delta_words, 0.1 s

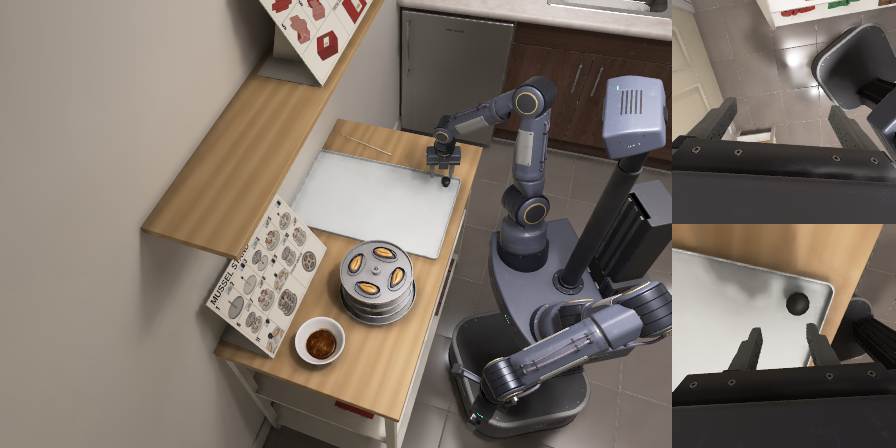R 234 1413 1207, 0 100 3, 100 0 -7, 52. L 228 1322 382, -7 100 5, 57 0 82, 110. Base. Camera 1503, -8 81 58, 100 10 0

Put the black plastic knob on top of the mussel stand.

R right 18 down 12 away 20 tipnear 1 ccw 1 L right 0 tipaway 0 B500500500
